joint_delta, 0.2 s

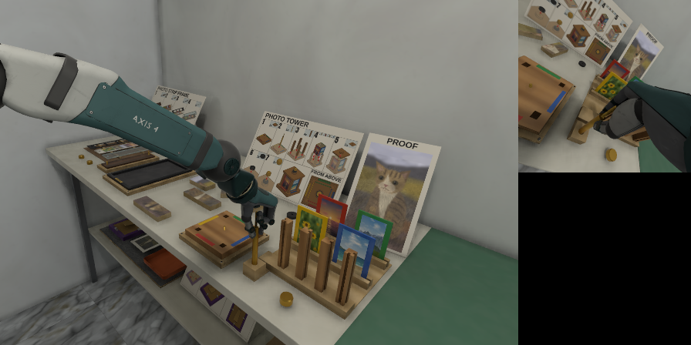R joints 56 64 60 19 6, 494 -616 122, 6 3 -100, 48 -88 0, 0, tips 15 36 124, 16 58 125, 7 44 66. Torso joints 745. Base. Camera -129 -523 535, 91 -13 -39, -12 -99 5

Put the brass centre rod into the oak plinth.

R500498503500500499t502514495i502487496m500500498 B500500500
